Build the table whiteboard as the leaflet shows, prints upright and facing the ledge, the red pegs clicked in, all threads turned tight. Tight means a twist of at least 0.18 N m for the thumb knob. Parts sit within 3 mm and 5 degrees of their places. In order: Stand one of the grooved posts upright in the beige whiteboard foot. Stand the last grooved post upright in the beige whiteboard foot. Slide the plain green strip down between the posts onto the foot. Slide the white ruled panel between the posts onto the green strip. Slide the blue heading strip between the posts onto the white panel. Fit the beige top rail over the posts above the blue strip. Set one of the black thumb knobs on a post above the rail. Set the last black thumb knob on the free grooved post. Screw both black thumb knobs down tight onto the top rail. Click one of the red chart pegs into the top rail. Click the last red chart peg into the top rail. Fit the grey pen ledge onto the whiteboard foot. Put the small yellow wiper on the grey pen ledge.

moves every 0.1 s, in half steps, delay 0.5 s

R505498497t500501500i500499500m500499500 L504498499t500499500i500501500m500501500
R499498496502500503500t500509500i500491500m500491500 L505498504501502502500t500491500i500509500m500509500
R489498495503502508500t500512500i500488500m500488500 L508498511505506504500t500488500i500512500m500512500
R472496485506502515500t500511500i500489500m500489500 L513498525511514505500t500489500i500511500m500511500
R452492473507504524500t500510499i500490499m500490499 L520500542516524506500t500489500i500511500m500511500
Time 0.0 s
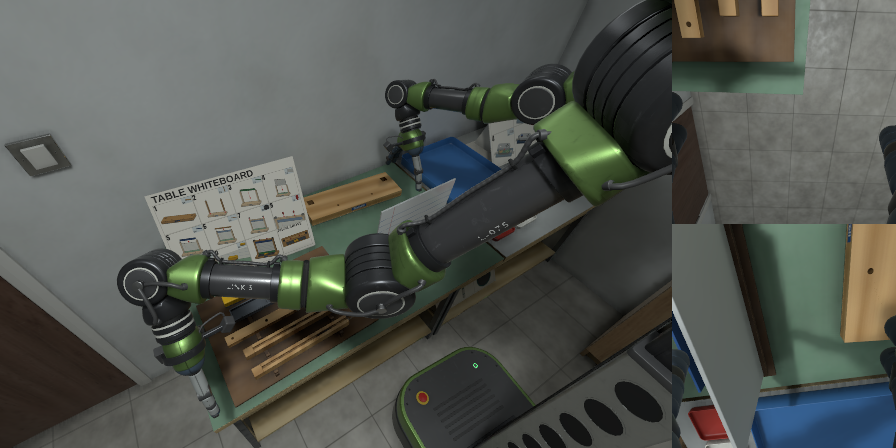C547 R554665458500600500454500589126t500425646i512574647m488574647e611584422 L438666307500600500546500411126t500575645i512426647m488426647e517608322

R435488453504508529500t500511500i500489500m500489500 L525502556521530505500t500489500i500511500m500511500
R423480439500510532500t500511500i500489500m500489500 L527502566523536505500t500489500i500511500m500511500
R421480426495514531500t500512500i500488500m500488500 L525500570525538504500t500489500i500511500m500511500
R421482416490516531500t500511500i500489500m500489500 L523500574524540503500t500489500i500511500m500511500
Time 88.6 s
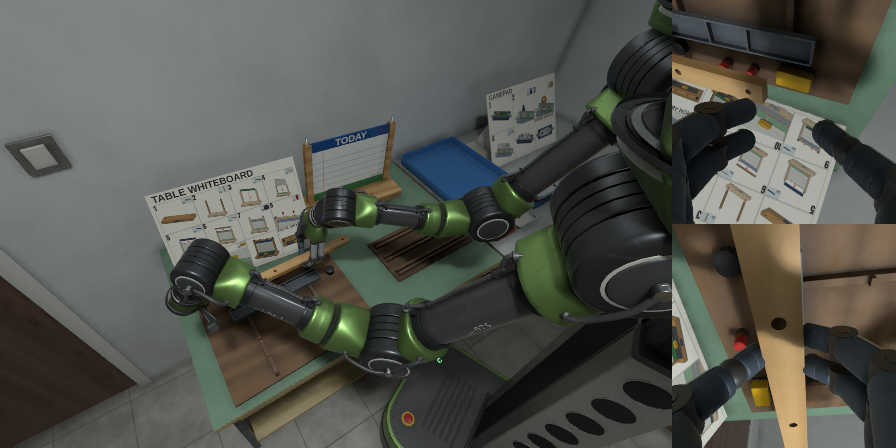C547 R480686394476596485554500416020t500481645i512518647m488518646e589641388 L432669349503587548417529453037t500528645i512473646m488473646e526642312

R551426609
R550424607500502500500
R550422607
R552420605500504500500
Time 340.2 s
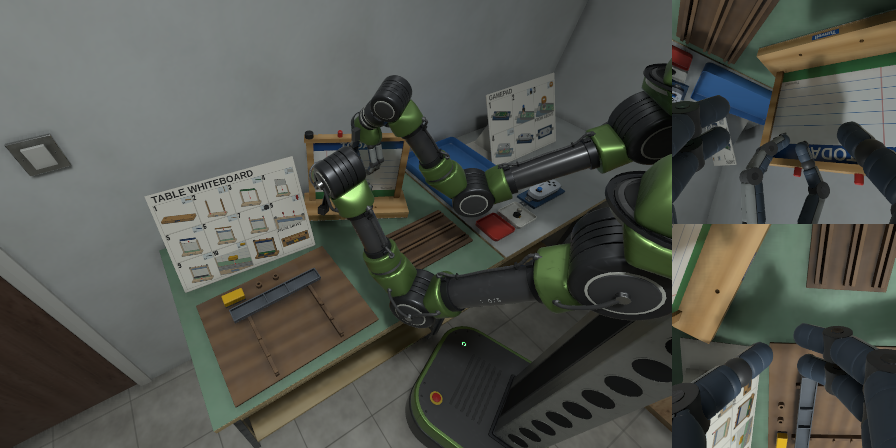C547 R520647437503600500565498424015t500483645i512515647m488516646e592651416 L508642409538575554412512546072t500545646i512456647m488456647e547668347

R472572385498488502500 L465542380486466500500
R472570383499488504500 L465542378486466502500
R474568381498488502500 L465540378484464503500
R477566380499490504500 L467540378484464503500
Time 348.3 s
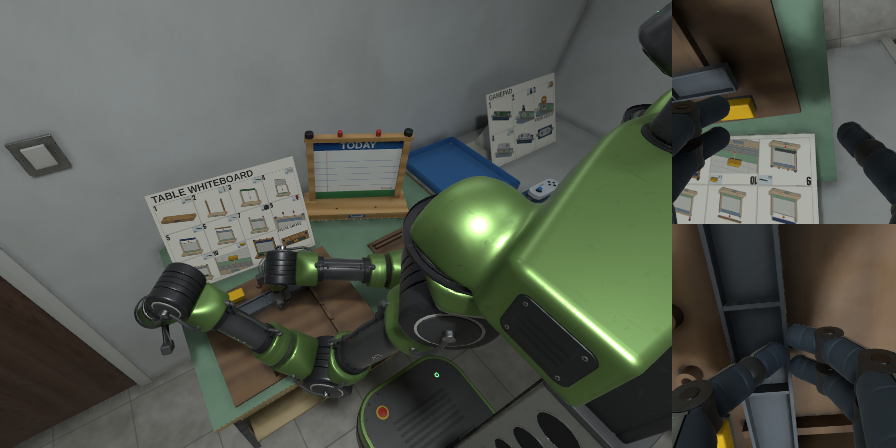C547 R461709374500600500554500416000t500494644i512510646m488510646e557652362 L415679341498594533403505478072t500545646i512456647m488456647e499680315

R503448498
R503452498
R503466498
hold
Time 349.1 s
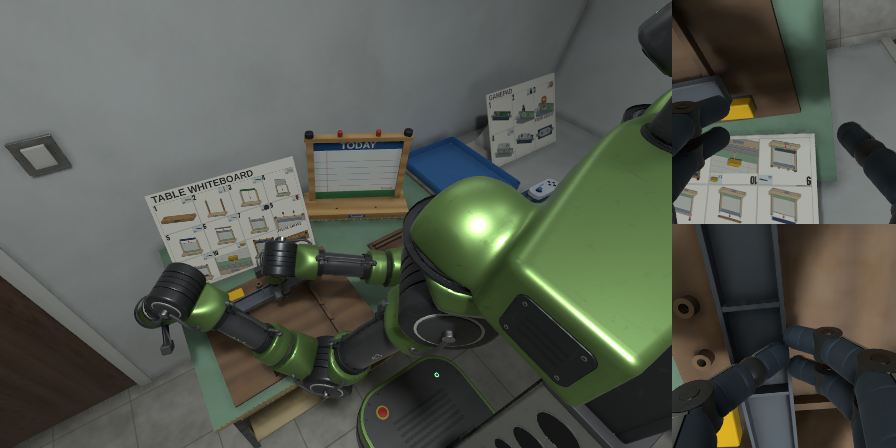C547 R461701374500600500554500416000t500495643i512509646m488509646e557652362 L415679341498594533403505478072t500545646i512456647m488456647e499680315

R515496509501502502500
R531494523503504501500
R555492546504506502500
R575490564504508502500
R593490578506512501500t500515492
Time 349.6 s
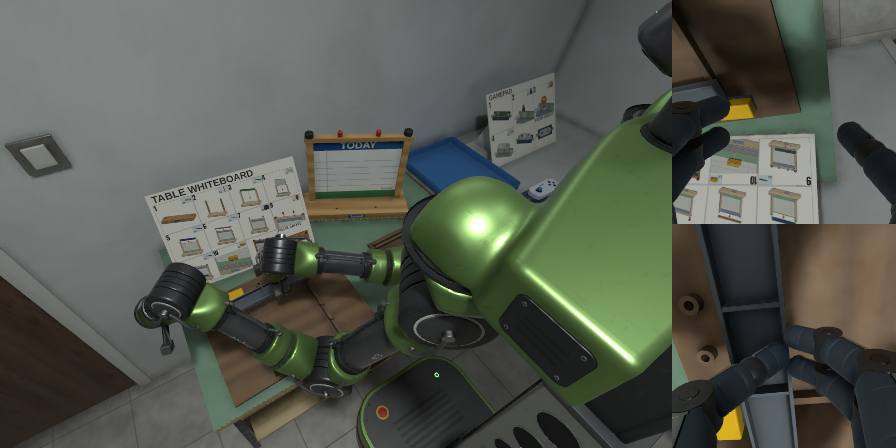C547 R461700374500600500554500416000t500495643i512509646m488509646e557652362 L414679341498594533403505478072t500545646i512456647m488456647e499680315

R605490586506514501500
R609492585506514501500
R613494583506514501500
R614496582506516501500
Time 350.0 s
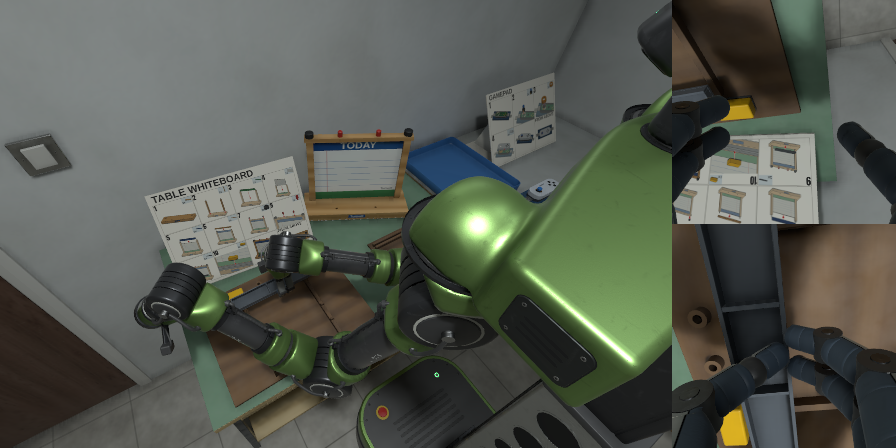C547 R465699377500600501552501415000t500495643i512509646m488509646e560656363 L414679341498594533403506478072t500545646i512456647m488456647e499680315

R614496582506516501500
R610492587504518500500
R605488590502520499500
R596484598500520500500
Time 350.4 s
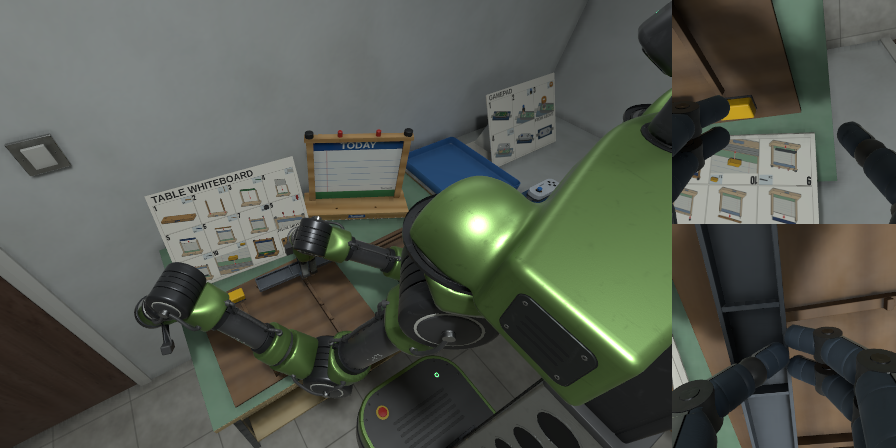C547 R481698391498600504546504411000t500495643i512509646m488509646e572668368 L415679341498594533403506478072t500545646i512456647m488456647e499680315

R588482603497520499500
R573480614497520499500
R559482621494522499500
R542490629494522499500
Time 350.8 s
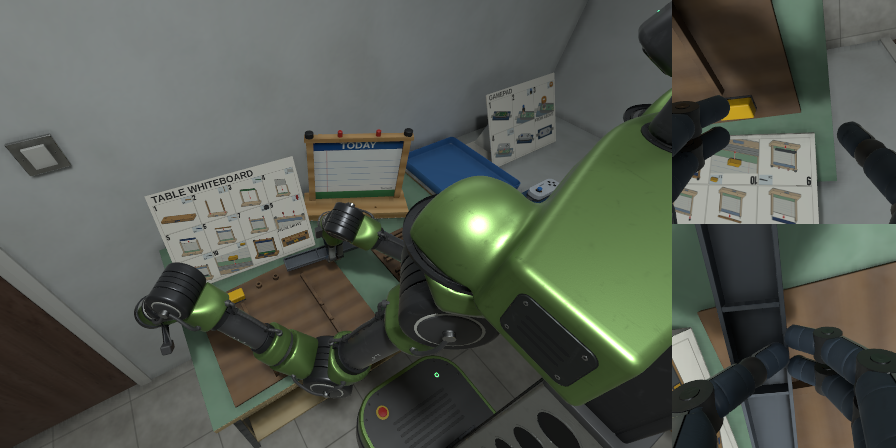C547 R499697405498600507538507408000t500495643i512509646m488509646e586676372 L415679341498594533403506478072t500545646i512456647m488456647e499680315

R528498633492522498500
R518508635492520498500
R510518630493520500500
R506528612493516500500
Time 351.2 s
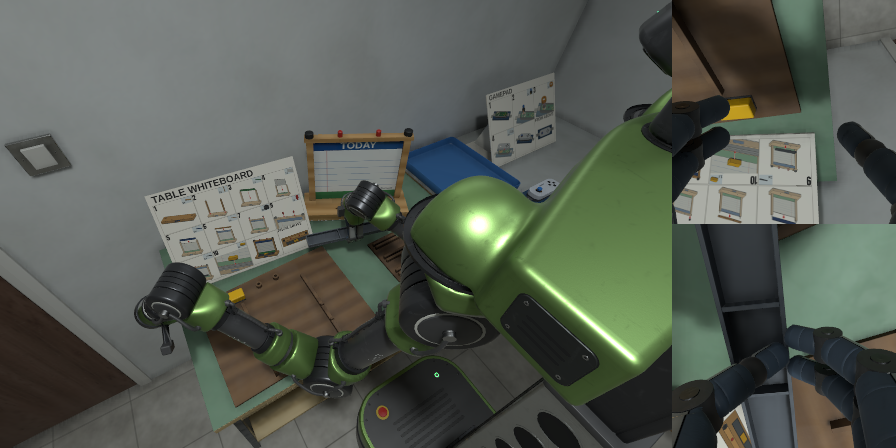C547 R514694422498600506527506404000t500495643i512509646m488509646e593679377 L415679341498594533403506478072t500545646i512456647m488456647e499680315

R503532585496514500500
R502530553
R501524525
hold
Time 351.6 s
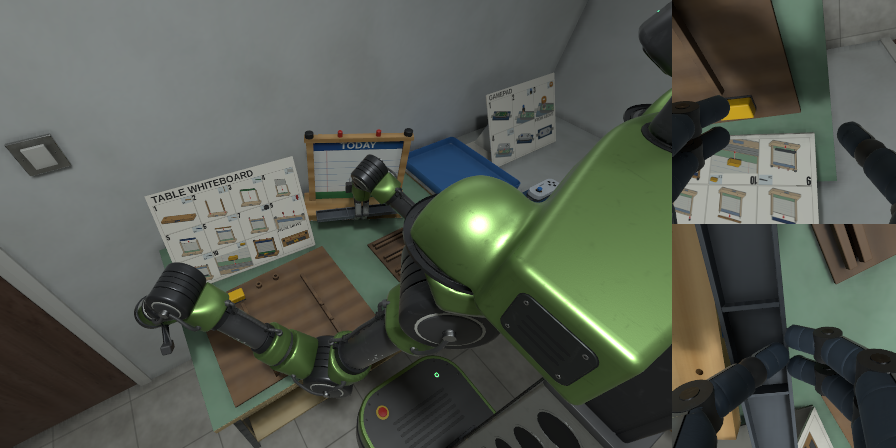C547 R519694444500600501514501401000t500495643i512509646m488509646e590676388 L414679341498594533403505478072t500545646i512456647m488456647e499680315

hold
hold
hold
R502500499
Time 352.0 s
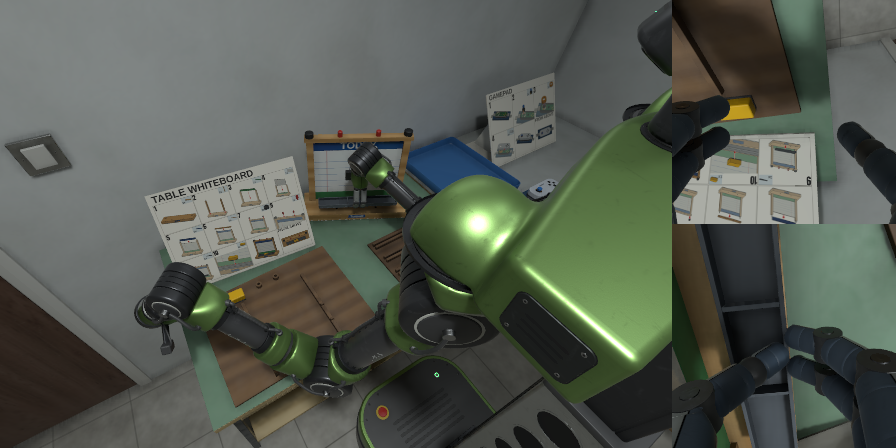C547 R519699460500600497506497400000t500495643i512509646m488509646e587671396 L414679341498594533403505478072t500545646i512456647m488456647e499680315

R502502499498500501500
R500504500
R501508502
R501512502
R502514499t500514493i500484493m500485493
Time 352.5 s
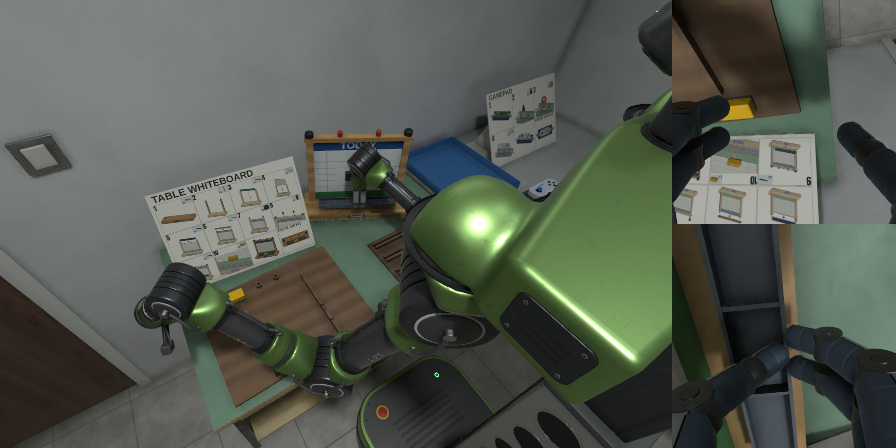C547 R519701461500600498506498400000t500495643i512509646m488509646e587671396 L415679341498594533403505478072t500545646i512456647m488456647e499680315

R503514498
R503512498
hold
hold
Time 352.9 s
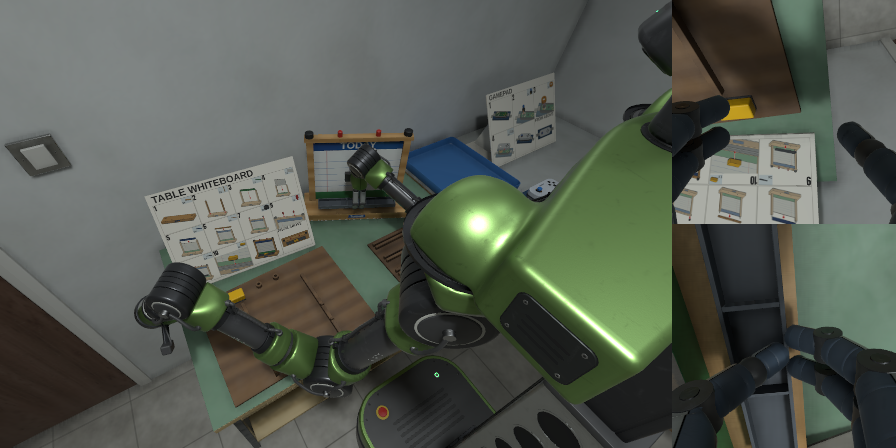C547 R519702461500600497506497400000t500495643i512509646m488509646e587671397 L415679341498594533403505478072t500545646i512456647m488456647e499680315

R502500499
hold
hold
hold
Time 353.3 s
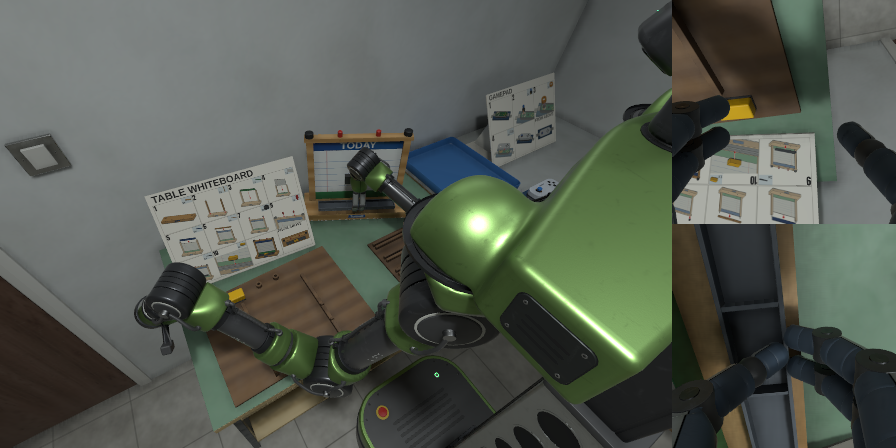C547 R519705461500600497506497400000t500494644i512508646m488509646e588672396 L414679341498594533403505478072t500545646i512456647m488456647e499680315

R502500499
R503502501
R503506501
R503506501t500511495i500488495m500488495
R503506498t500504498i500496498m500496498
R503502498t500499500i500501500m500501500
Rt500498500i500502500m500502500
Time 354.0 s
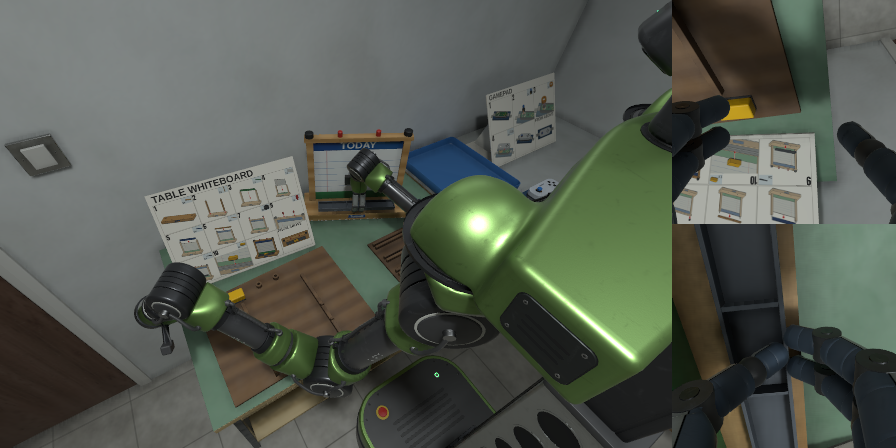C547 R519705461500600497506497400000t500494644i512508646m488509646e588672396 L414679341498594533403505478072t500545646i512456647m488456647e499680315

Rt500497500i500503500m500503500
Rt500496500i500504500m500504500
Rt500492501i500505500m500505500
Rt500490501m500503500
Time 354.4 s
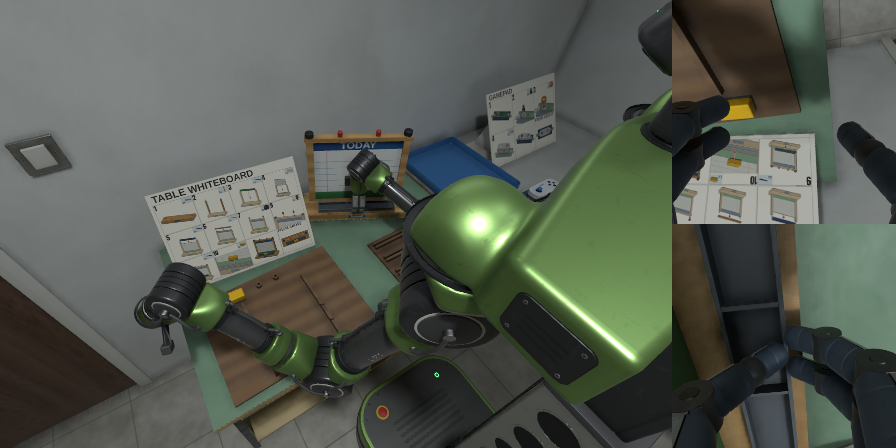C547 R519706461500600497506497400000t500494644i512509646m488509646e588672396 L414679341498594533403505478072t500545646i512456647m488456647e499680315

Rt500490502
Rt500491502
Rt500493502m500501500
Rt500494502
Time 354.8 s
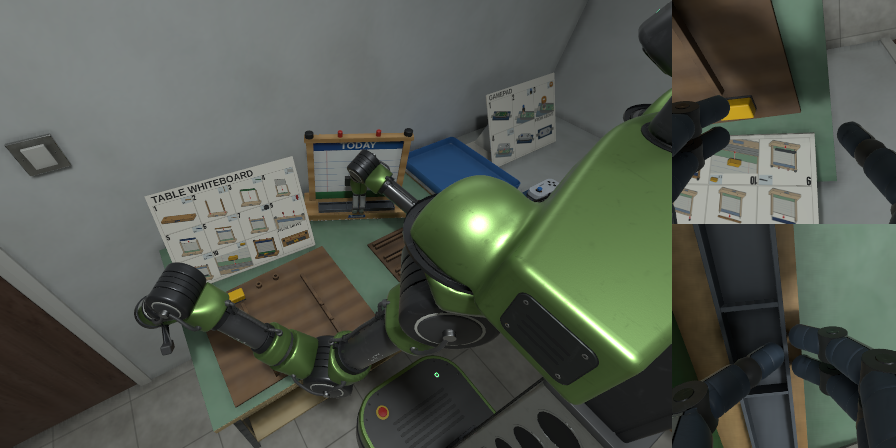C547 R519706461500600497506497400005t500491644i512513646m488513646e588672396 L415679341498594533403505478072t500545646i512456647m488456647e499680315

hold
hold
R503492501t500496502 L508504514498496501500
R504482500t500490501i500506500m500506500 L515512531496492500500
R520470495501500502500t500481500i500514500m500514500 L527526559490486499500
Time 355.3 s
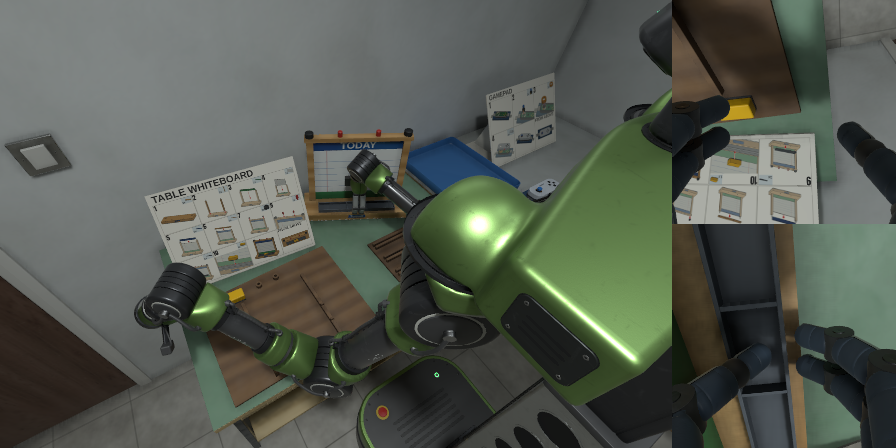C547 R519706461500600497506497400017t500482645i512516646m488516646e588672396 L415679341498594533403505478072t500545646i512456647m488456647e499680315

R540460489502500503500t500481499i500521500m500521500 L536536581487480498500
R573462478503500505500t500488499 L544544602483476499500
R599466469504500510500m500511500 L548548611483474499500
R619472461505498511500t500499500 L548550611481474500500
R628470460507498515500t500501500 L545548606484474501500
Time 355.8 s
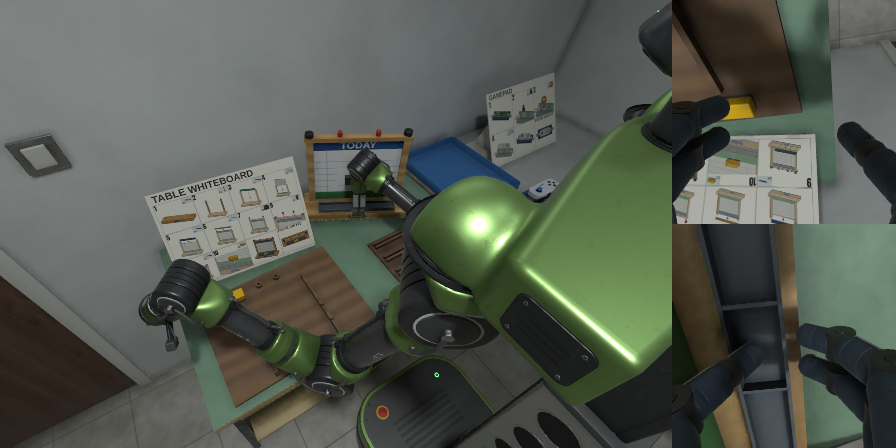C547 R519705461500600497506497400026t500475646i512518646m488518646e588672396 L416681344497595532403505476072t500545646i512456647m488456647e500681316

R624458468508496516500 L537538586487478501500
R613444481510496520500 L527526563491484501500
R599432507509496518500 L517514534
R591430533508496516500
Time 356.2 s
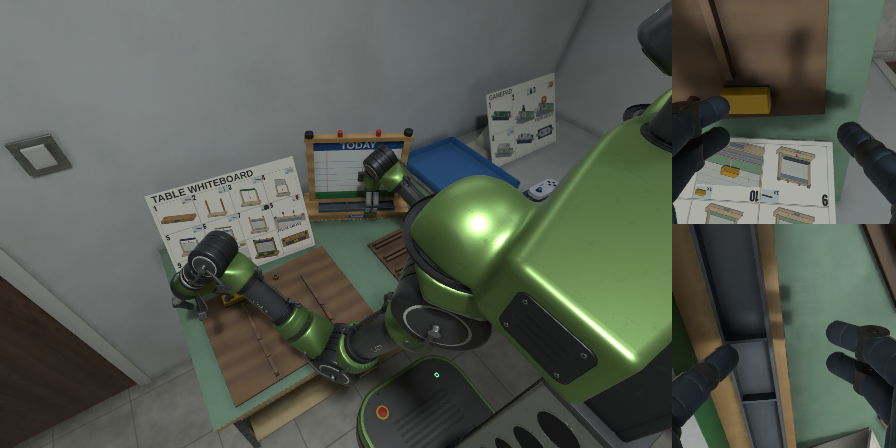C547 R531699458496600499506500400059t500460645i512537646m488537646e595677393 L422688360494597522407503462072t500545646i512456647m488456647e505682322

R591440559506494510500
R592454577
R585468595502496499500
R570478609500496496500
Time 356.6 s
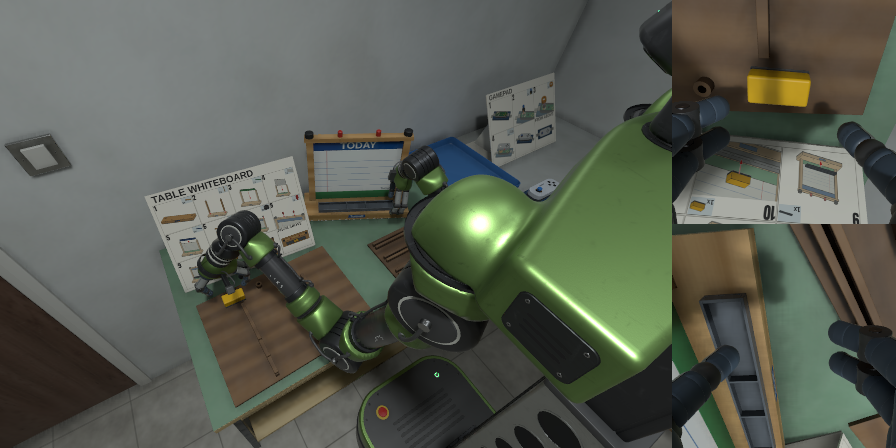C547 R550692453485599504508505400060t500461645i512537646m488538646e611684384 L428695374492599514413500451072t500545646i512456647m488456647e508682329

R545484622499496494500
R522484630499496494500
R498484633499496494500
R480484635
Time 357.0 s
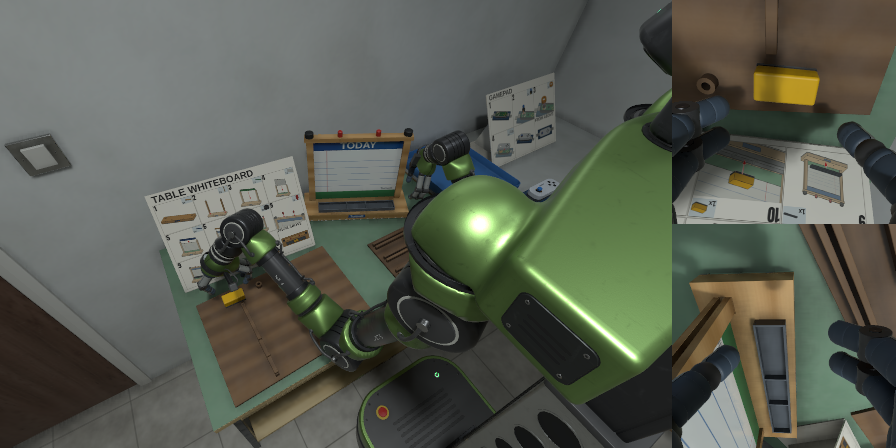C547 R565682463479598507510509401060t500461645i512537646m488538646e616685386 L428695375492599514413500451072t500545646i512456647m488456647e508682330

R467486629501498494500
R463488619501498494500
R466490594
R474492568
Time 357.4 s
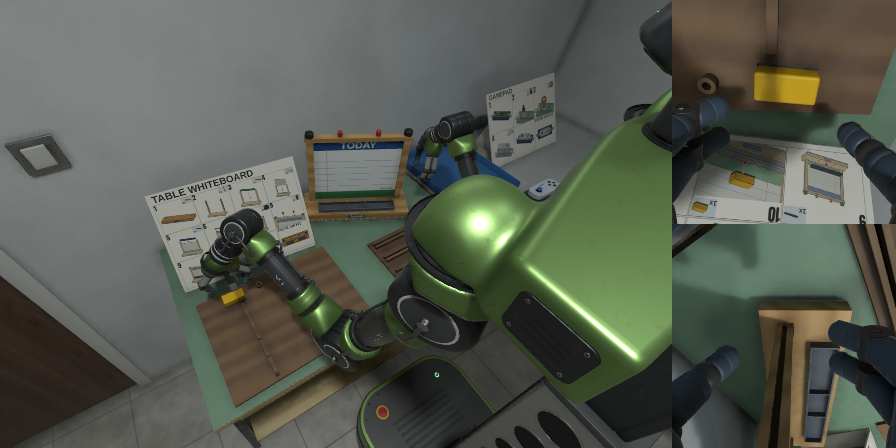C547 R572679483482598505513507401060t500461645i512537646m488538646e614680400 L428695375492599514413500451072t500545646i512456647m488456647e508682330

R484494538502500499500
L502498499
hold
hold
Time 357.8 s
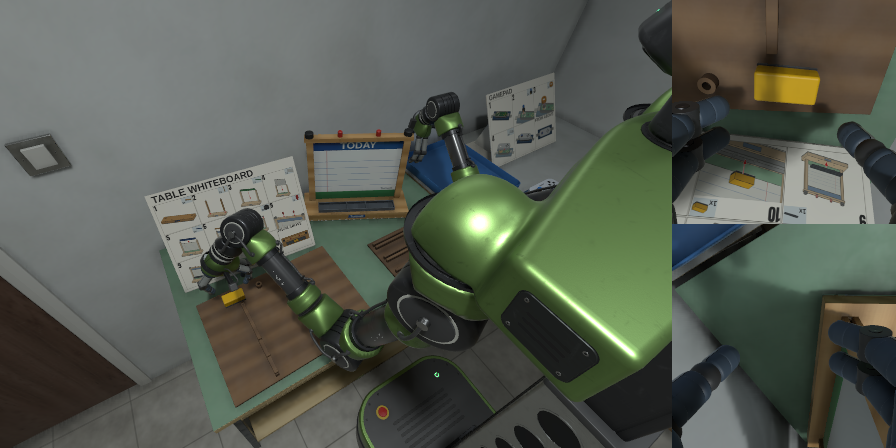C547 R567677505485599504515506401060t500461645i512537646m488538646e609670416 L428695375492599514413500451072t500545646i512456647m488456647e508682330

hold
hold
hold
R501500497 L501500497
